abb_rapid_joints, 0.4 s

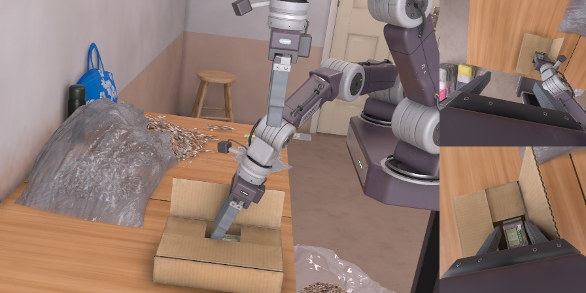R joints -53 75 42 -23 53 66, 468 226 76, 36 -3 -93, -1 -100 3, 62. L joints 33 24 60 0 97 -33, 389 401 414, 0 0 -100, 0 -100 0, 110. Torso joints 598. Camera 427 1375 685, 5 -94 -34, -99 -9 10
T_ROB_R: MoveAbsJ [-53.3,75.2,42.0,-22.6,53.4,65.8], vmax, fine, tool0;
T_ROB_R: g_MoveTo 62.4;
T_ROB_L: MoveAbsJ [32.9,23.5,59.8,0.0,96.7,-32.9], vmax, fine, tool0;
T_ROB_L: g_MoveTo 110.0;
Set_torso [598.2];

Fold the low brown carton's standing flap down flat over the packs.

T_ROB_R: MoveAbsJ [-54.1,70.4,46.8,-22.7,53.8,66.5], vmax, fine, tool0;
T_ROB_R: g_MoveTo 22.5;
T_ROB_L: MoveAbsJ [32.9,23.5,59.9,0.0,96.7,-32.9], vmax, fine, tool0;
